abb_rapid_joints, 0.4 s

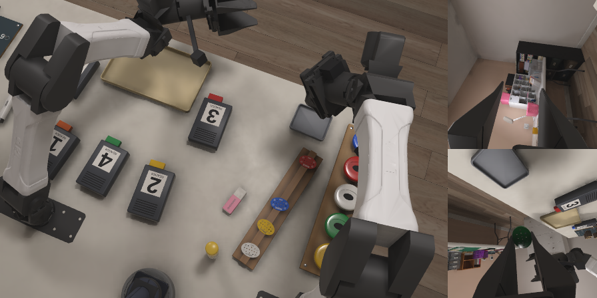R joints 10 13 90 45 57 -45, 470 -164 145, 34 61 -72, -89 45 -4, 27. L joints 14 40 95 -54 43 91, 567 14 204, 48 -87 11, 14 -5 -99, 56. Camera 58 -139 881, 31 13 -94, 38 -92 0
T_ROB_R: MoveAbsJ [9.5,13.4,90.2,45.4,57.2,-45.1], vmax, fine, tool0;
T_ROB_R: g_MoveTo 26.9;
T_ROB_L: MoveAbsJ [14.0,39.7,95.2,-54.0,43.5,91.2], vmax, fine, tool0;
T_ROB_L: g_MoveTo 55.8;

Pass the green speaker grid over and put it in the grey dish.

T_ROB_R: MoveAbsJ [13.4,26.5,72.8,61.5,70.6,-47.4], vmax, fine, tool0;
T_ROB_R: g_MoveTo 24.5;
T_ROB_L: MoveAbsJ [14.0,39.7,95.2,-53.7,43.5,91.0], vmax, fine, tool0;
